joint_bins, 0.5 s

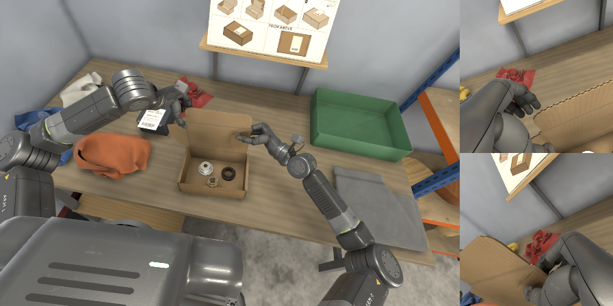R joints 64 45 -56 98 100 -22 52, 584 -49 190, -5 98 -18, 100 5 0, 4, tips 15 28 124, 20 46 124, 6 47 124, -12 49 121, -28 49 108. L joints 96 41 -63 104 66 -85 70, 566 126 238, 4 -31 -95, -99 -11 0, 52, tips 15 -13 125, 21 -80 125, 4 -80 125, -12 -81 122, -28 -83 109. Torso joints 197. Base. Camera 133 -66 734, 55 6 -83, 19 -98 6

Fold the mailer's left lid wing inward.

128 128 128 127 129 128 127 0 127 128 128 128 128 128 128 128 128 128 128 128 128 128 128 83 174 162 117 172 198 97 140 128 128 128 128 128 128 128 128 128 128 128 128 128 128 128 128 128 128 128
